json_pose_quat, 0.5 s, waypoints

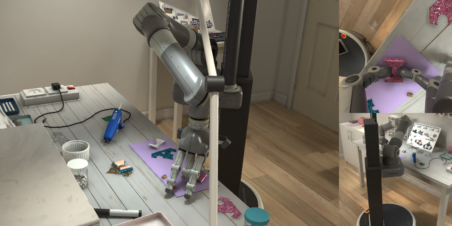R 58 622 756, 1 2 -100, 36 93 2, 22, tips 0 -24 157, 30 125 157, 0 21 160, -30 125 157. Base. Camera 74 1805 1478, 5 -92 -39, -100 -8 4
{"arm": {"position": [0.058, 0.622, 0.756], "rotation": [0.003, 0.182, 0.983, 0.012], "gripper": 0.022, "thumb": [0.000, -0.024, 0.157], "index": [0.030, 0.125, 0.157], "middle": [0.000, 0.021, 0.160], "ring": [-0.030, 0.125, 0.157]}, "base": [0.000, 0.000, 0.000]}

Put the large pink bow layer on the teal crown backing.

{"arm": {"position": [0.058, 0.622, 0.755], "gripper": 0.008, "thumb": [0.000, -0.017, 0.158], "middle": [0.000, 0.013, 0.160]}}
